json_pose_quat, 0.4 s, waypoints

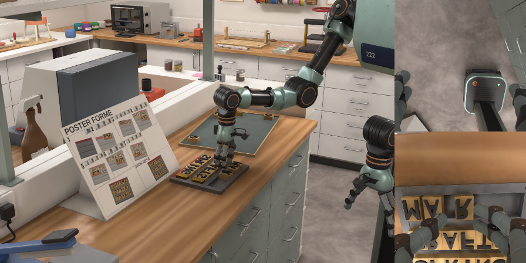R 563 -270 58, -2 0 -100, 87 50 -2, 34, tips 0 -26 146, 12 26 147, -12 25 147. L 498 282 107, 0 0 -100, 0 -100 0, 126, tips 0 75 145, 12 -74 147, -12 -74 147. Base. Camera 1453 972 760, -49 -79 -36, -85 53 0
{"right": {"position": [0.563, -0.270, 0.058], "rotation": [0.006, -0.500, -0.866, 0.005], "gripper": 0.034, "thumb": [0.000, -0.026, 0.146], "index": [0.012, 0.026, 0.147], "middle": [-0.012, 0.025, 0.147]}, "left": {"position": [0.498, 0.282, 0.107], "rotation": [0.001, 1.000, 0.000, -0.001], "gripper": 0.126, "thumb": [0.000, 0.075, 0.145], "index": [0.012, -0.074, 0.147], "middle": [-0.012, -0.074, 0.147]}, "base": [0.000, 0.000, 0.000]}

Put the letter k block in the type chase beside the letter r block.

{"right": {"position": [0.523, -0.324, 0.065], "rotation": [0.007, -0.500, -0.866, 0.003], "index": [0.012, 0.025, 0.146], "middle": [-0.012, 0.025, 0.146]}}
